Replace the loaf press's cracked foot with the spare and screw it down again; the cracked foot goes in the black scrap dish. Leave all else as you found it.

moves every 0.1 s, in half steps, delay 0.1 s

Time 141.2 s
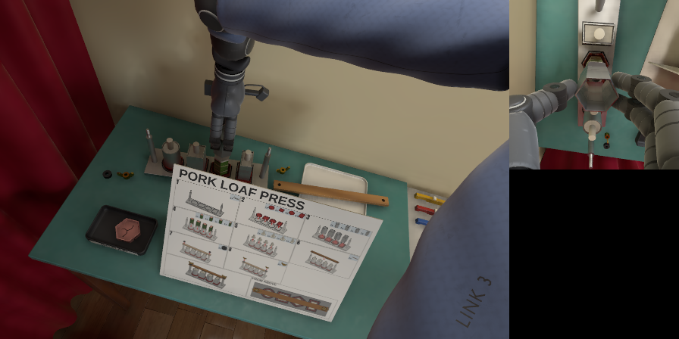C556 R504654376500600500490500400042t500467676i515531678m485532678e575532301

R496504498
hold
hold
hold
hold
R496500498
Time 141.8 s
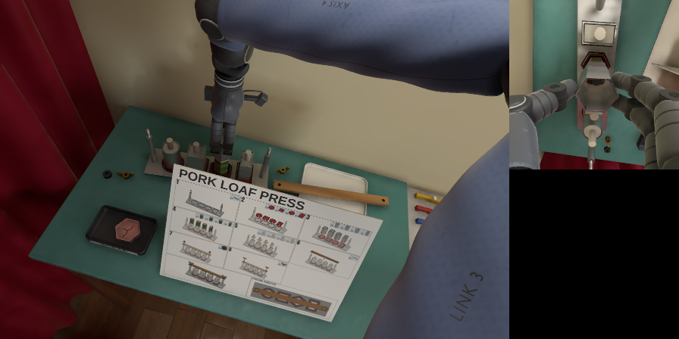C556 R504656376500600500490500400042t500467676i515531678m485532678e575532301

R496504498
R496508498
R499508498e499504503
R499508498
R497506499
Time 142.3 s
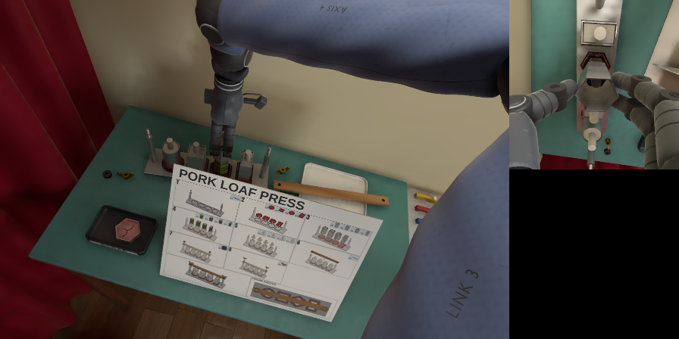C556 R504659375500600500490500400042t500467676i515531678m485532678e575533302

R496508498
R497508499m500489497
R499508498
R498508497
R498508497
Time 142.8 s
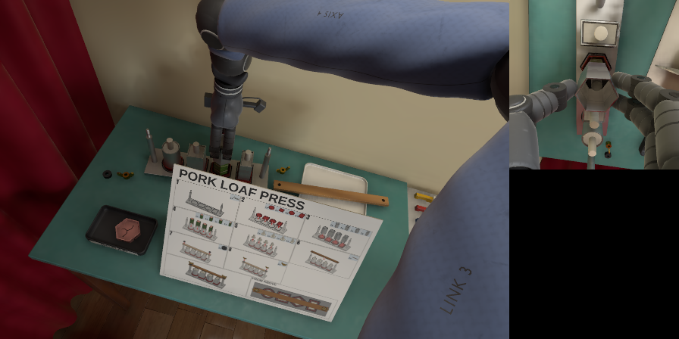C556 R504661375500600500490500400042t500467676i515531678m485532678e575535302

R496508498
R496508498
R496510498
R497510499
R497508499
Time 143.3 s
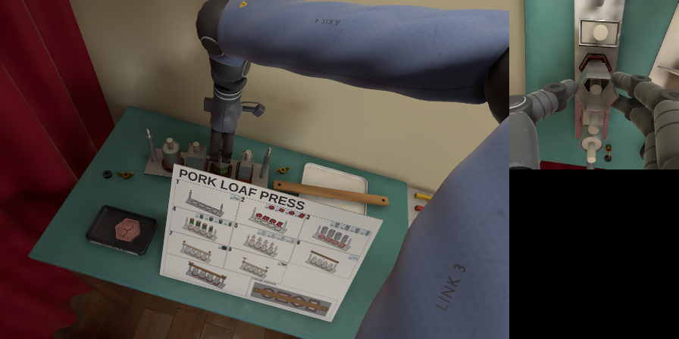C556 R504665375500600500490500400042t500467676i515531678m485532678e575536303

R497506499
R498508497
R498508497
R497508499
R497508499
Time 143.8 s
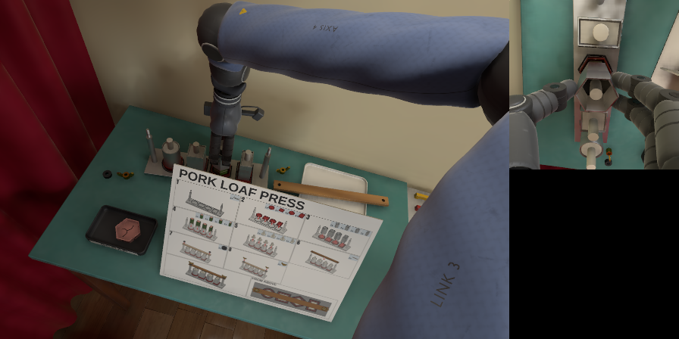C556 R504667375500600500490500400042t500467676i515531678m485532678e575538304

R496508498
R498508497
R499508498
R499510498
R497508499
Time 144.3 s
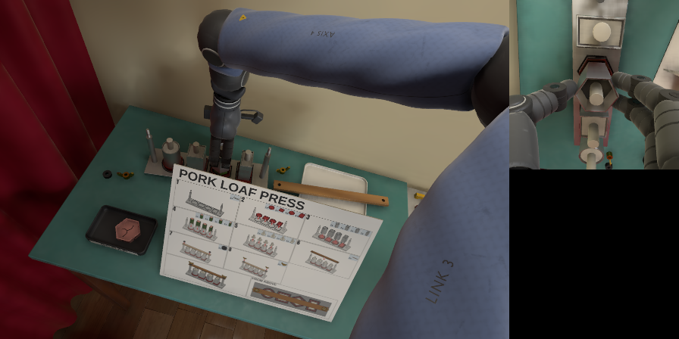C556 R504671375500600500490500400042t500467676i515531678m485532678e575541305

R497508499
R497508499
R498508497
R498508497
R499508498
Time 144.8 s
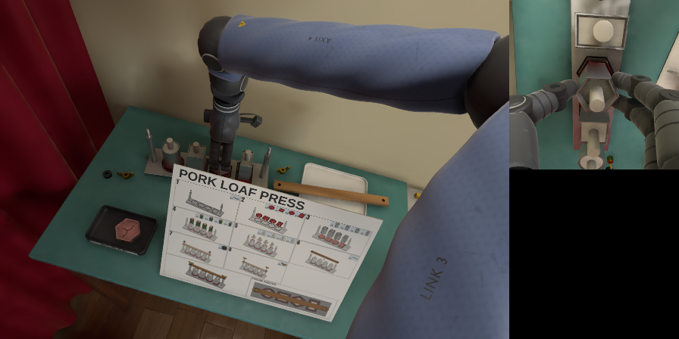C556 R504674375500600500490500400042t500467676i515531678m485532678e575542306

R497508499e499504503
R496508498
R496504498
R499496498
hold
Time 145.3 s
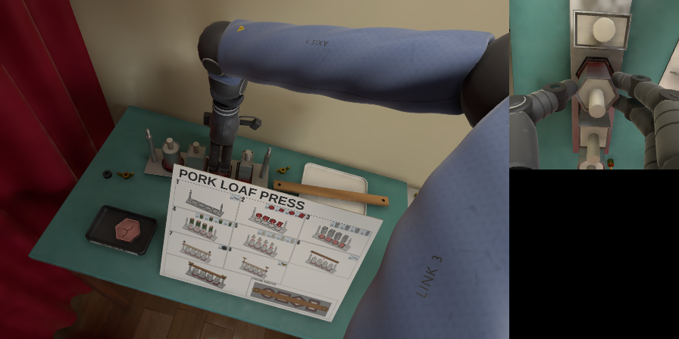C556 R504676375500600500490500400042t500467676i515531678m485532678e575543307

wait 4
Rt500511498m500490498
Rt500505499i500497499m500495499
Rt500499500i500501500m500501500
Rt500499500i500502500m500502500
Rt500497500i500503500m500503500
Rt500496500i500504500m500503500
Rt500496500i500505500m500504500
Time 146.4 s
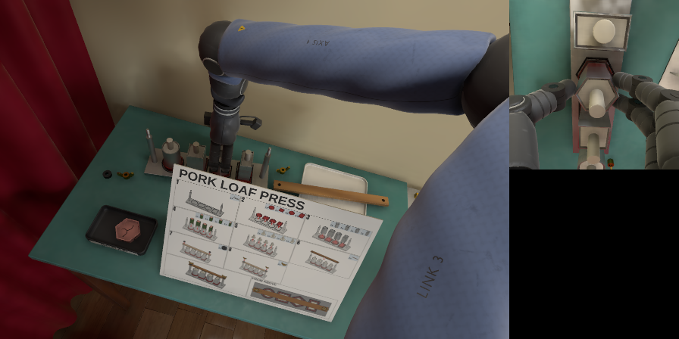C556 R504676375500600500490500400046t500465677i515533678m485534678e575543307

Rt500497500
Rt500501500i500499500m500499500
R496484498t500505500i500495500m500495500
R496460498
R510434497t500501500i500500501m500500501
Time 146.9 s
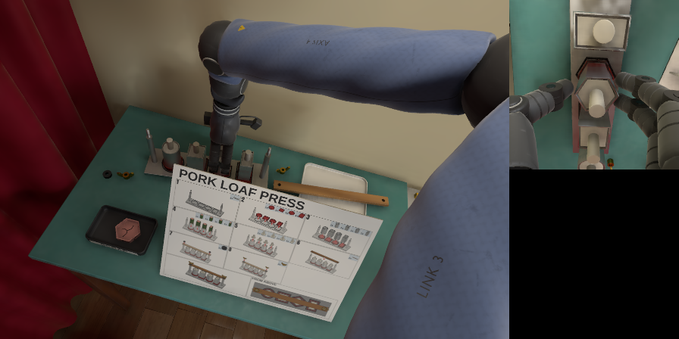C556 R504675375500600500490500400050t500463677i515535678m485536678e575542306

R527416494t500504499i500498500m500498500
R553422488t500509498i500494499m500494499e536462454
R581442484t500513497i500490498m500490498e552472445
R599458480t500501500i500498500m500498500e561484442
R606464481t500494502i500503501m500503501e562488439
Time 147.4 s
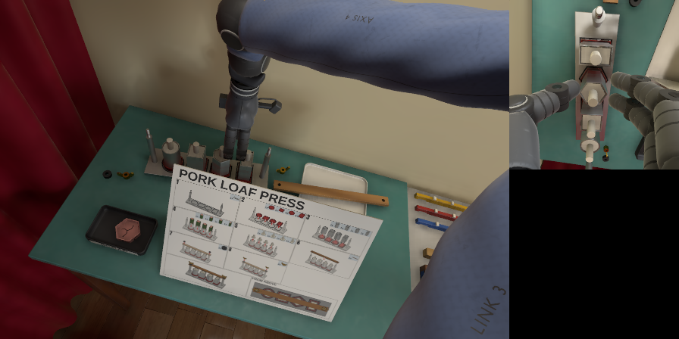C556 R518657373500600500490500400030t500475675i515527677m485527677e586532292

R605480482t500492502i500505501e559498446
R601506479e557514454
R599530480e556528461
R598548481e564556466
R596556482e567570469
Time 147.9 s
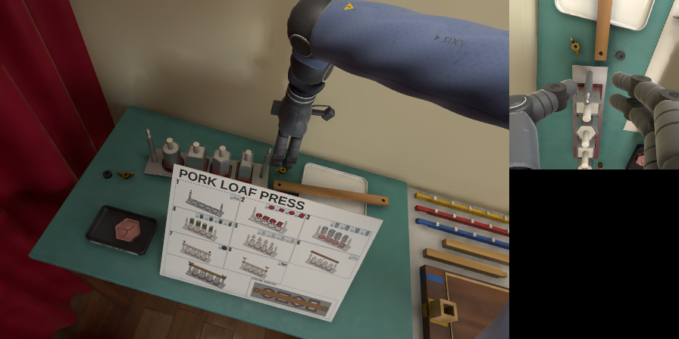C556 R545658368500600500490500400042t500467676i515531678m485531678e602537280

R595558480e557560467
R592556480e546544467
R590554481e546548467
R589552482502500499500e550566467
R585552484e546564467
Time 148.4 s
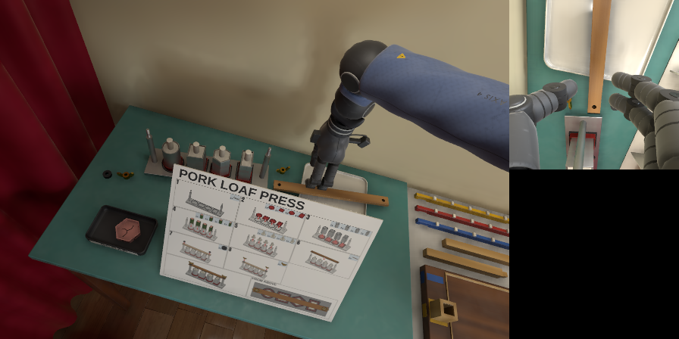C556 R571673363500600500490500400042t500467676i515531678m485531678e616552270

R570546485
R548532491
R526520492
hold
hold
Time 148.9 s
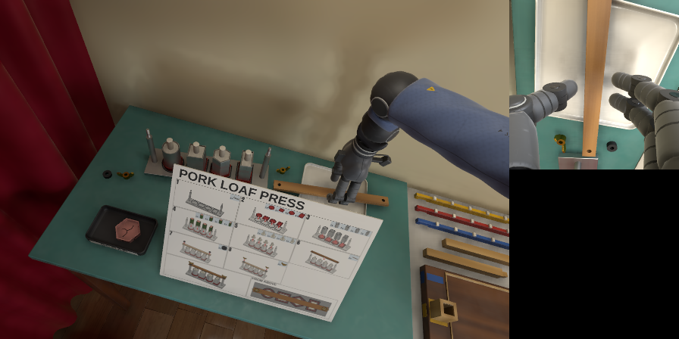C556 R585683361499600500490500400042t500467676i515531678m485531678e621558266

hold
hold
R497514499
R497530499e503530510
R499536498e506542510
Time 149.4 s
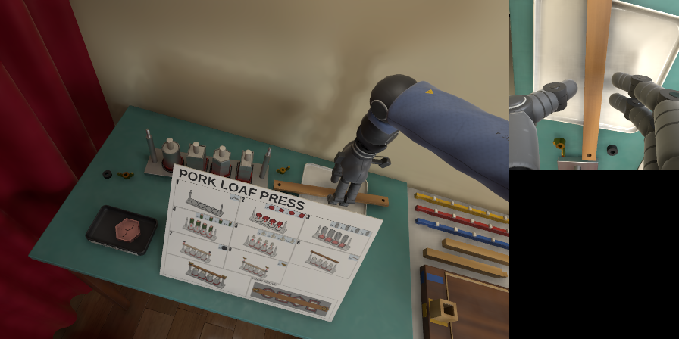C556 R585686361500600500490500400042t500467676i515531678m485531678e621559266

R499528498e507538505
R498514497e505524501
R496500498e503514501
hold
Rt500504500i500496500m500496500
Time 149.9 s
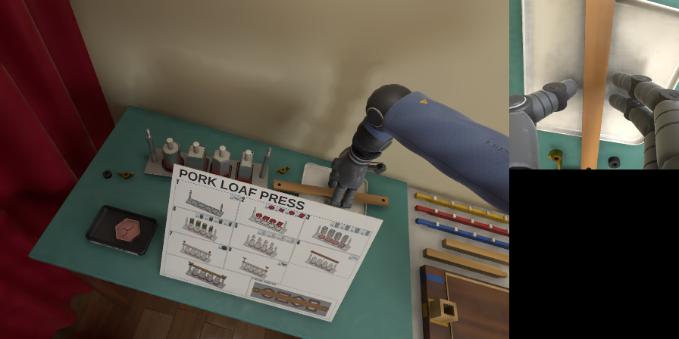C556 R585691361500600500490500400042t500467676i515531678m485531678e623565267

Rt500505500i500495500m500495500
Ri500495500m500495500
Rt500505500i500495500m500495500
Rt500505500i500495500m500495500
Rt500505500i500495500m500495500
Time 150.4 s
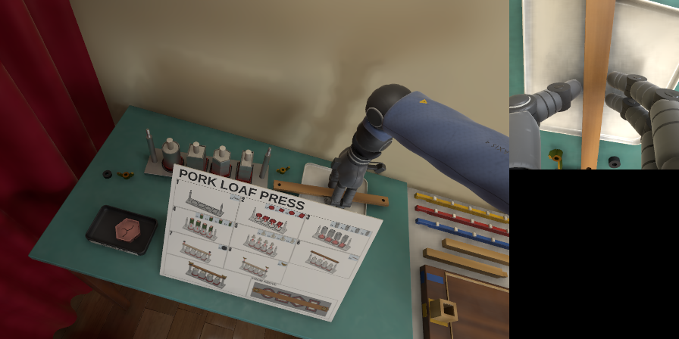C556 R585691361500600500490500400030t500473676i515525678m485525678e623565267

Rt500505500i500495500m500495500
Rt500503499i500497499m500497499
Rt500512496i500491497m500491497
Rt500520491i500485494m500485494
Rt500522491i500484494m500484494
Rt500522491i500483494m500482494
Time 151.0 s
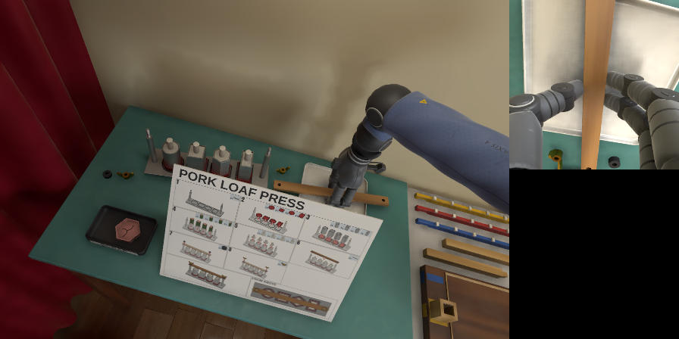C556 R585691361500600500490500400022t500477676i515522678m485522678e623565267

hold
hold
R497472499
R497446499
R493418500
R488400500e493460492
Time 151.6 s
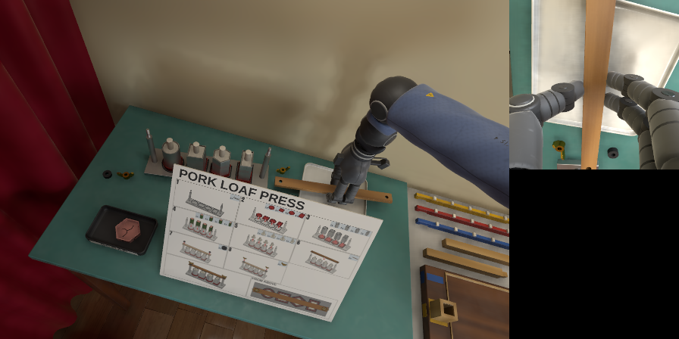C556 R585684361500600500490500400022t500478676i515522678m485522678e623563265

R484388500e488450495
R476386502e484450500
R460396507e477450508
R440412509e463436519
R415442512e454442536
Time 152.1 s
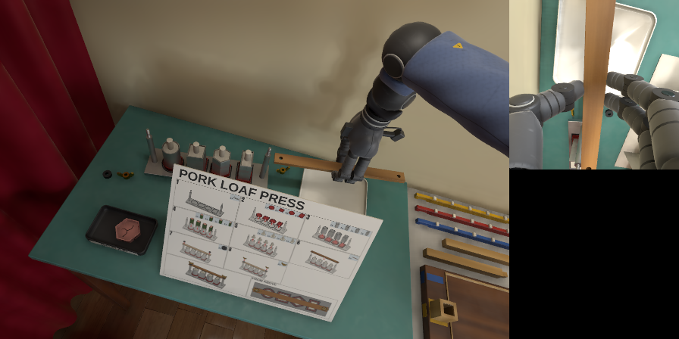C556 R578657362500600501490501400022t500478676i515522678m485522678e620550263

R396468516e453466550
R388484518498502501500e454484556
R385486517e454488556
R385486517e452490557
R384484515e449490557
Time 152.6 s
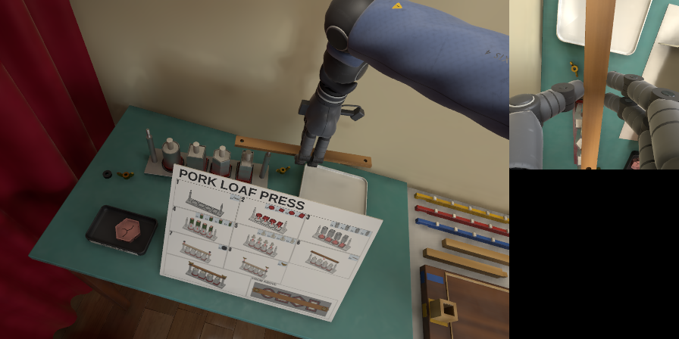C556 R551650367500600500489500401022t500478676i515522678m485522678e607540275

R384486515e437474555
R386484514500502500500e428462551
R387484516e428470551
R387486516e435488551
R387486516e435494551
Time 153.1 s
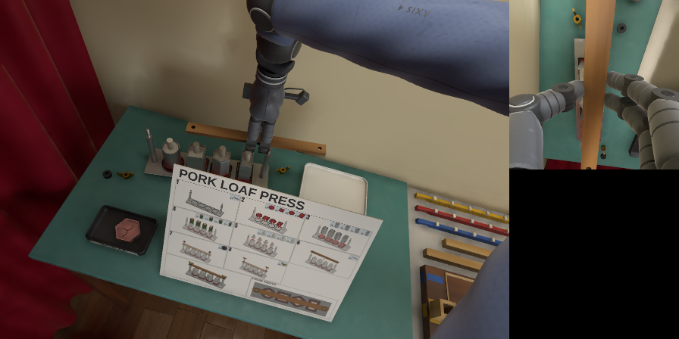C556 R518647372501600500488500401022t500478676i515522678m485522678e586531292

R389488515e434496549
R398502515e440506548
R416518511e451518544
R452532504e475526533
R482538501e497528518
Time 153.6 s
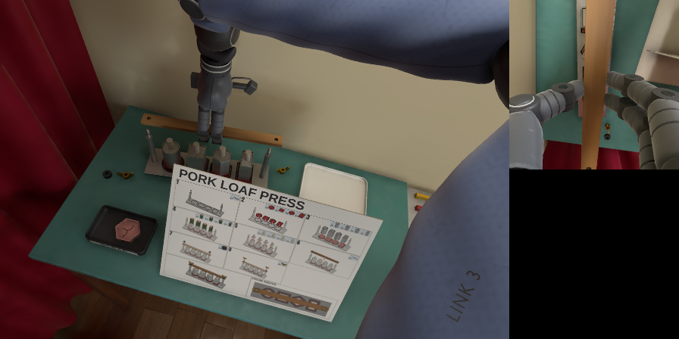C556 R495650375501600499488500401022t500478676i515522678m485522678e571532303

R499524498
hold
R496496498
hold
hold
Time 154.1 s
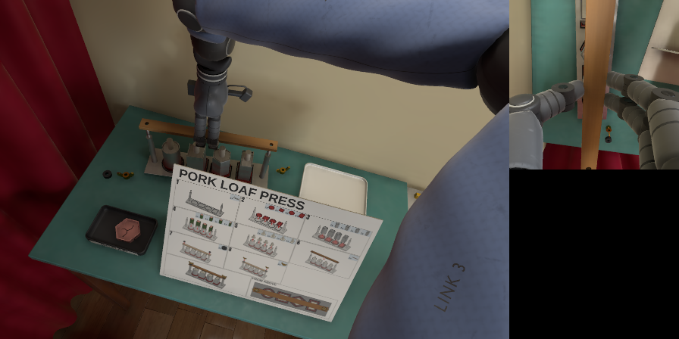C556 R495653375500600500488500401022t500478676i515522678m485522678e571534304

hold
R499498498
R500498496500496500500
R498502497
R499506498
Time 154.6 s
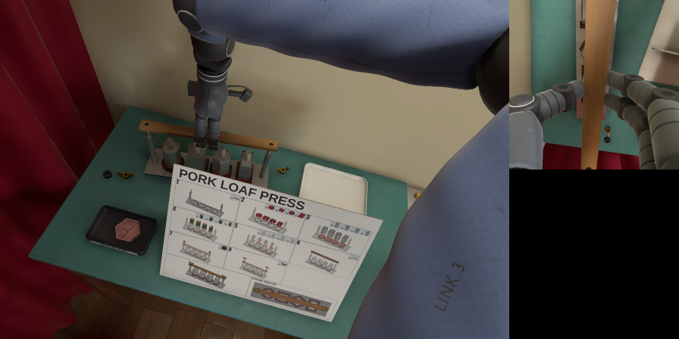C556 R496654375500600500490500400022t500478676i515522678m485522678e571534304

R497508499500498500500
R499508498
R498508497
R498508497
R497508499
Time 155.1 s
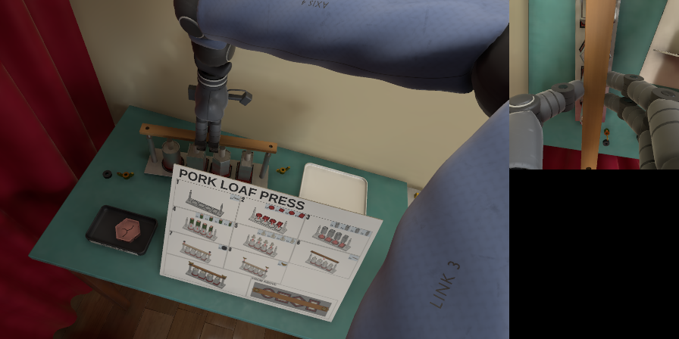C556 R496657375500600500491500400022t500478676i515522678m485522678e572536305

R497508499
R497508499
R496508498
R496508498
R499508498
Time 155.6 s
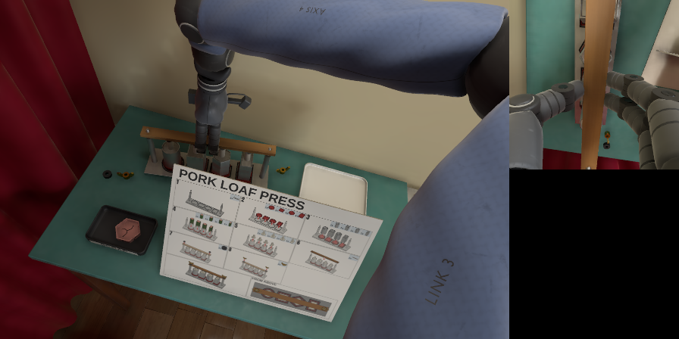C556 R495660375500600500491500400022t500478676i515522678m485522678e572538306

R499508498
R499510498
R496510498
R497508499
R497504499
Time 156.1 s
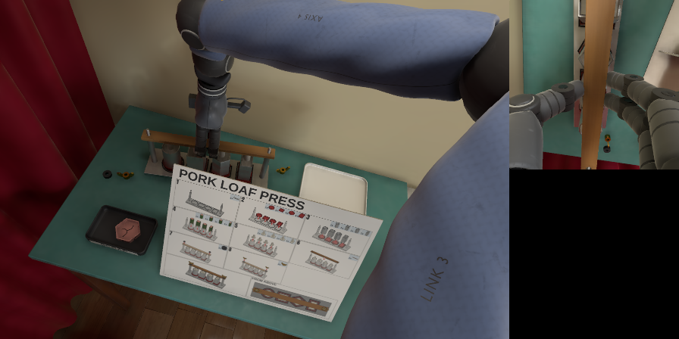C556 R495663375500600500491500400022t500478676i515522678m485522678e572540307

R498496497
R499496498
hold
hold
hold
hold
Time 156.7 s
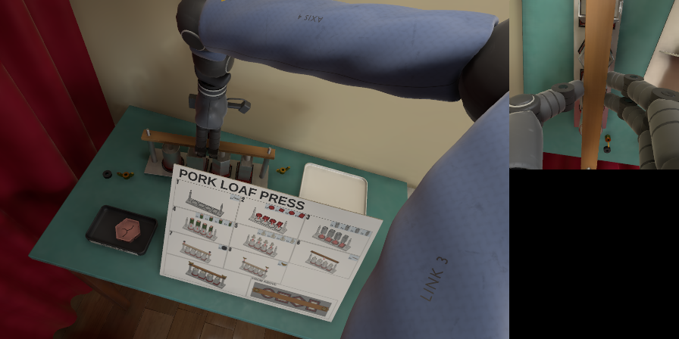C556 R496663375500600500491500400022t500478676i515522678m485522678e572540307

R496498498t500520492m500486495
Rt500509499i500492499m500491498
Rt500485507i500512504m500518506
Rt500456508i500539506m500549505
Rt500440502i500562501m500554503
Rt500448495i500546499m500549495
Ri500529495m500529493
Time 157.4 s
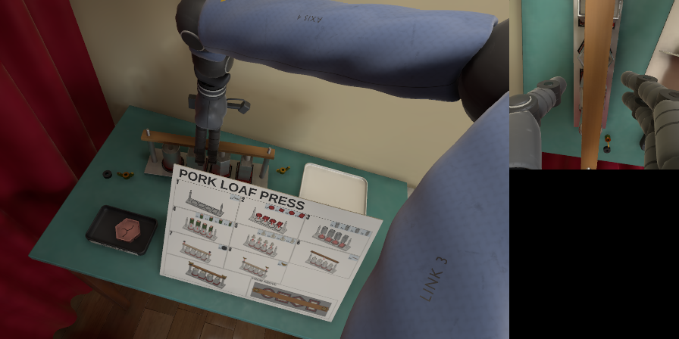C556 R495663375500600500491500400116t500429684i515568684m485569684e572540307

Rt500486495i500516495m500516495
Rt500493497
R499496498t500500498i500502498m500499499
R499484498t500511499i500490499m500489499
R497470499i500489500m500489500
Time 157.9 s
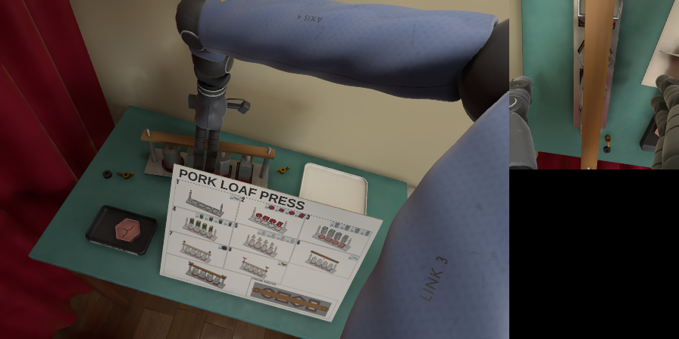C556 R496663375500600500491500400152t500410677i515587679m485588678e572539307

R491462500t500512499i500489499m500489499
R484460500t500508500i500489500m500489500
R475460500t500507500i500489500m500489500
R465462504t500505500i500488500m500488500
R451478507t500506500i500489500m500488500
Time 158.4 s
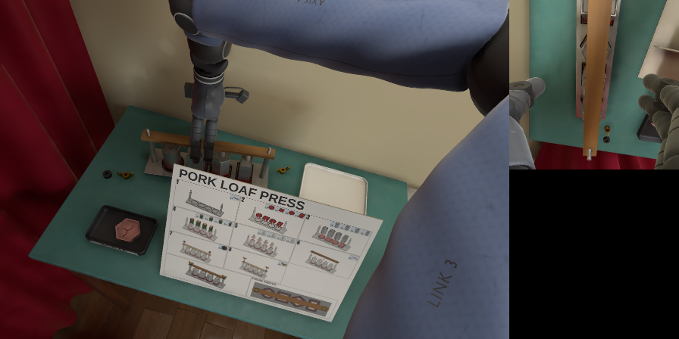C556 R493654376500600500491500400122t500426677i515570678m485570678e570536306

R436494509t500507500i500489500m500488500e453500527
R429504508t500508500i500488500m500488500e446504531
R426506508t500509500i500488500m500488500e448508530
R427508505t500509500i500488498m500488497e450512529
R429506501t500509500i500488491m500488491
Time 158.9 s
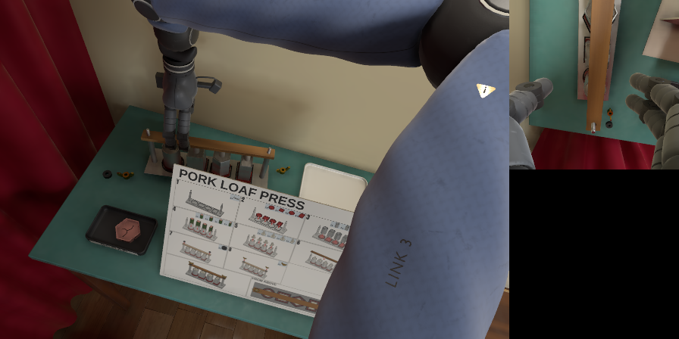C556 R477653378500600499491499400094t500436677i515553678m485553678e558534312

R429506497t500509500i500488486m500487485
R428508495t500509500i500488485m500488486
R429510492t500511495i500489490m500489490
R432514490t500512490i500490495m500490496
R432520486t500512485i500492498m500492498e455516521
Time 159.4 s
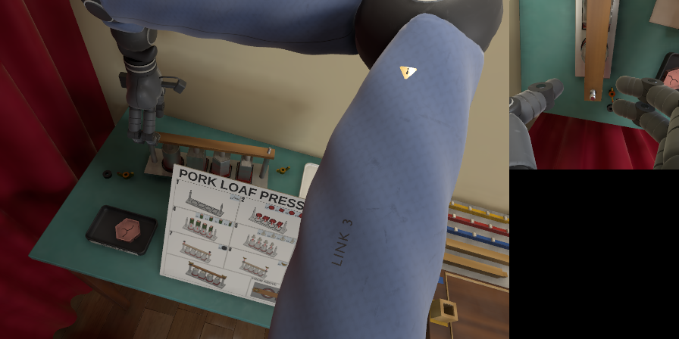C556 R457656378500600500491500400056t500453674i515531661m485531661e542538320

R436528484t500512486e456520520
R443536482t500510491i500497500m500498500e461524520
R450544480t500508496e469536522
R451546479t500506499e471536521
R450550478t500505500
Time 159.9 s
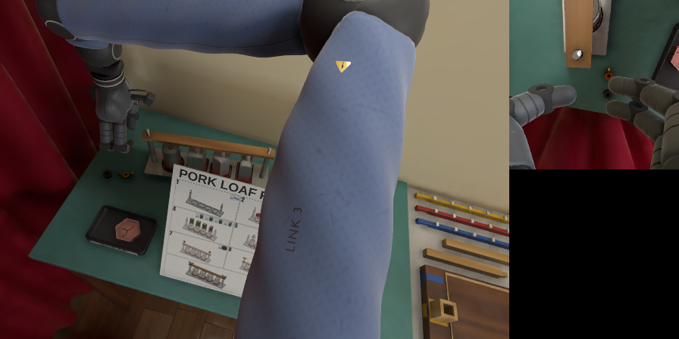C556 R442665374500600500491500400033t500470658i515525660m485525660e531544325

R453548478
R455550477
R460548482
R463546484
R471540486
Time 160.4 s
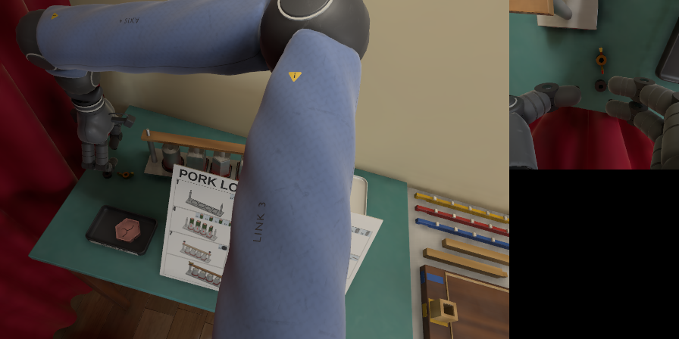C556 R431679369500600500491500400029t500474658i515525660m485525660e522553330

R478536490
R483532491
R490526494
R496514498
hold
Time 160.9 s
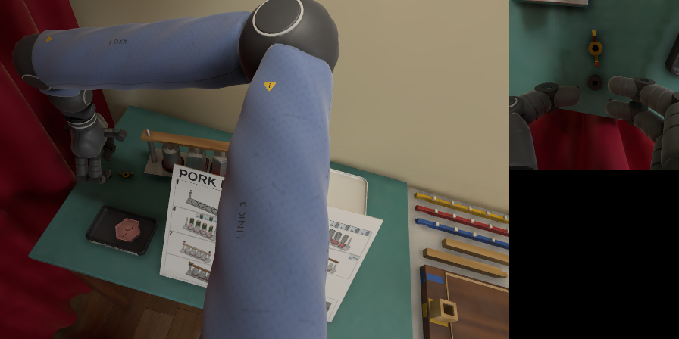C556 R426688367500600500491500400029t500474658i515525660m485525660e519559332

R499500498
Re496498500
hold
hold
R497514499500502500500
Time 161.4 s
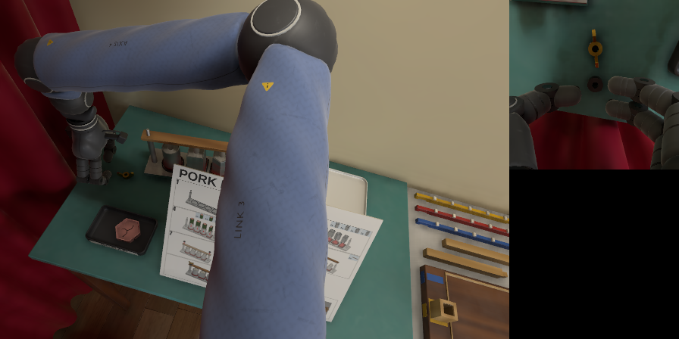C556 R427688367500600500491500400029t500474658i515525660m485525660e519558331

R497530499
R496536498
R497528499
R499514498
hold
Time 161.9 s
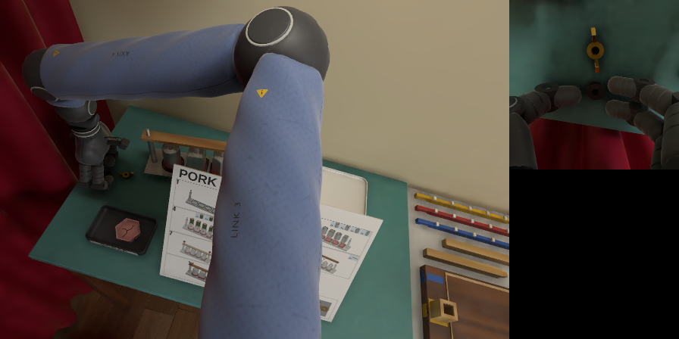C556 R426696367500600500490500400029t500474658i515525660m485525660e518563333

R498498497
Rt500503500i500496500m500496500
Rt500504500i500495500m500495500
Ri500495500m500495500
Rt500503500i500495500m500495500
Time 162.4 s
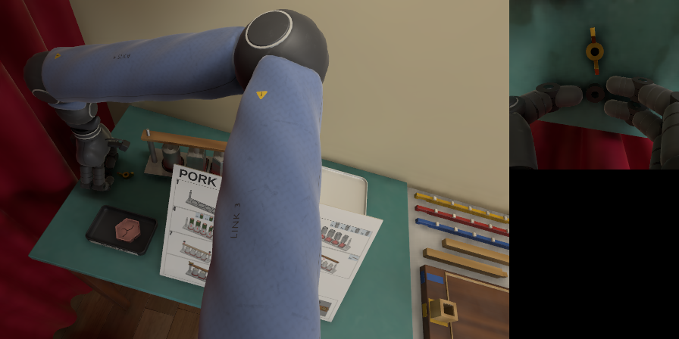C556 R426696367500600500490500400022t500477658i515521660m485522660e518563333

Rt500503500i500495500m500495500
Rt500503500i500495500m500495500
Rt500504500i500495500m500495500
Rt500504500i500495500m500495500
Rt500504500i500495500m500495500
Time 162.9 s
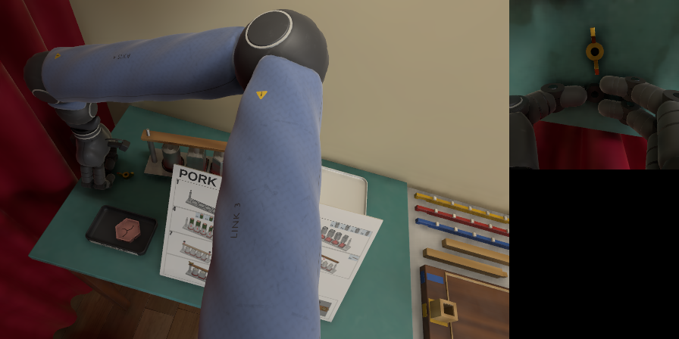C556 R426696367500600500490500400011t500481659i515514660m485515660e518563333

Rt500499500i500499500m500499500
Rt500501498i500498498m500498498
Rt500503497i500497497m500497497
Rt500505498
Rt500505498i500497498
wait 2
R500476500
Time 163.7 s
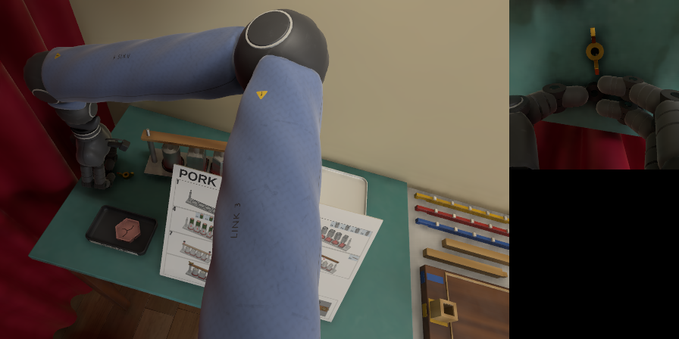C556 R426696367500600500490500400009t500482658i515513660m485514660e518563333

R504452502
R517428506
R532416512e533446481
R547410517e542442476
R556412521e545446474
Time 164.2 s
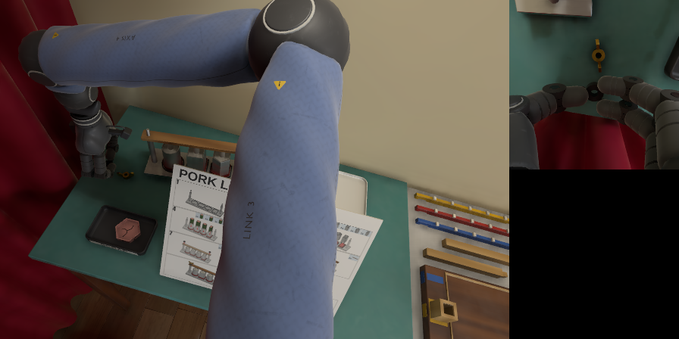C556 R430683369500600500490500400009t500482658i515513660m485514660e523555330

R560414524e547450473
R561412525e544450472
R560412524e540450470
R560416524
R556438521
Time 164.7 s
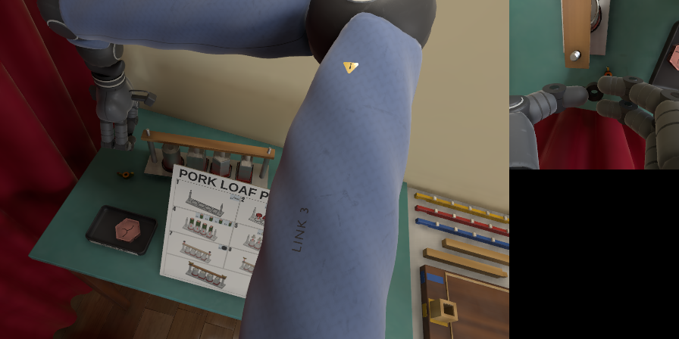C556 R446660375500600500490500400009t500482658i515513660m485514660e536540322

R548464519
R529502511
R506526503
R496524498
hold
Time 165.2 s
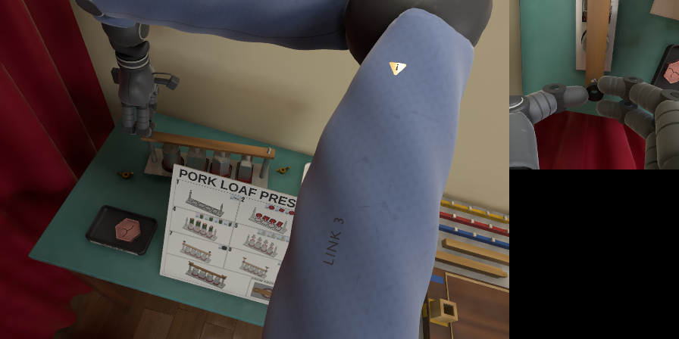C556 R457654379500600499490499400009t500482658i515513660m485514660e542537319

R498498497
hold
hold
hold
hold
R496500500
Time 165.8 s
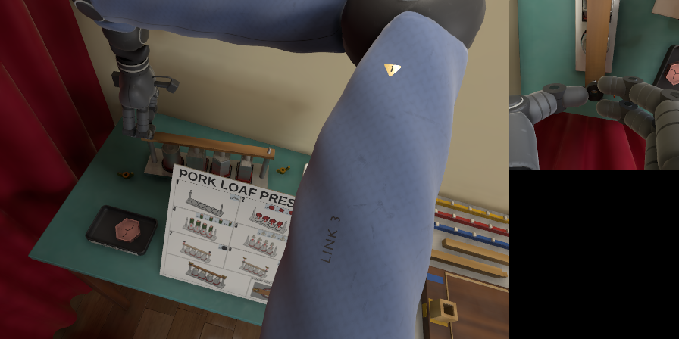C556 R457655379500600500490500400009t500482658i515513660m485514660e542537319

R496502500
R496506498
R496508498
R499510498
R499508498
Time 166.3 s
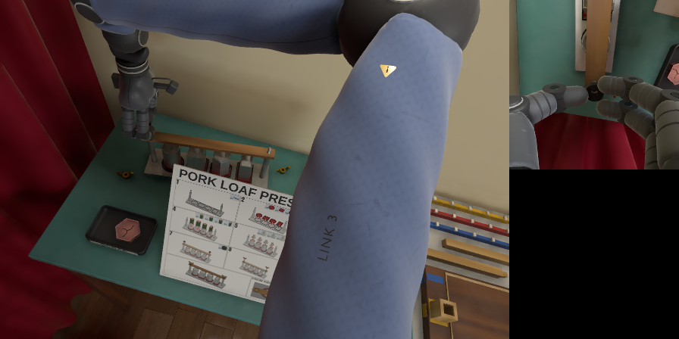C556 R456657379500600500490500400009t500482658i515513660m485514660e542539320

R499508498
R496508498
R496510498
R497510499
R499508498
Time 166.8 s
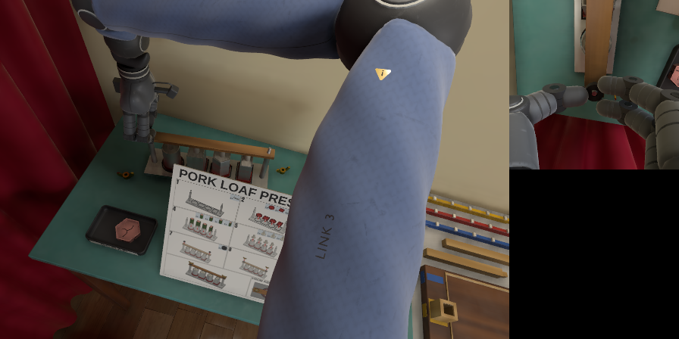C556 R456660379500600500490500400009t500482658i515513660m485514660e542540321

R499508498
R499508498
R496506498
R497498499
hold
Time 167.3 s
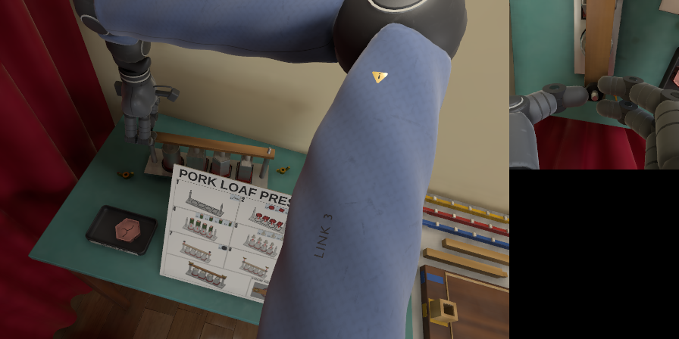C556 R456662379500600500490500400010t500482658i515513660m485514660e542542321

hold
R498498497
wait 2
Rt500503499m500497499
Rt500501500i500499500m500499500
Rt500499500i500501500m500501500
Rt500498500i500503500m500503500
